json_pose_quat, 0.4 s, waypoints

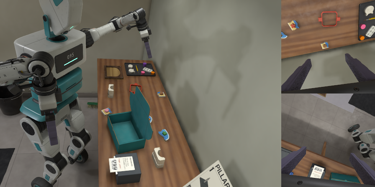R 384 -378 357, 0 0 -100, -77 64 0, 128. L 385 478 335, 31 20 -93, -53 85 1, 100. Base. Camera 850 -768 955, -29 76 -59, 89 44 13
{"right": {"position": [0.384, -0.378, 0.357], "rotation": [0.001, -0.424, 0.906, -0.001], "gripper": 0.128}, "left": {"position": [0.385, 0.478, 0.335], "rotation": [0.180, -0.271, 0.944, 0.056], "gripper": 0.100}, "base": [0.000, 0.000, 0.000]}

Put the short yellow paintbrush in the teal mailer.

{"right": {"position": [0.383, -0.377, 0.357]}, "left": {"position": [0.356, 0.520, 0.299], "rotation": [0.156, -0.159, 0.974, 0.049], "gripper": 0.054}}
